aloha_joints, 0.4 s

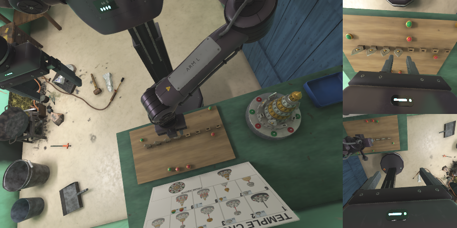R joints 159 45 -125 125 -81 46 159, 364 -202 456, 0 0 -100, 0 -100 0, 110. L joints 82 15 -109 87 -66 -14 161, 471 25 94, 13 1 -99, 3 100 1, 36. Torso joints 871. Base. Camera 640 101 778, -35 -10 -93, 23 95 -19
[1.430, 0.254, -1.907, 1.524, -1.155, -0.250, 2.802, 0.33, 2.768, 0.786, -2.189, 2.187, -1.406, 0.808, 2.776, 1.00, 0.871, 0.000, 0.000, 0.000]

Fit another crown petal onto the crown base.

[1.377, 0.217, -1.919, 1.444, -1.115, -0.275, 2.801, 0.33, 2.768, 0.787, -2.189, 2.187, -1.406, 0.808, 2.776, 1.00, 0.872, 0.000, 0.000, 0.000]
